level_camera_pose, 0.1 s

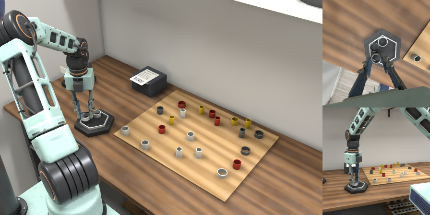R -287 833 1072, 0 100 0, 100 0 4, 33. Base. Camera 907, 1 60 80, 100 -1 0
R428708518500600500600500504033 B500500500

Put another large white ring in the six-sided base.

R428711518500600500600500504029
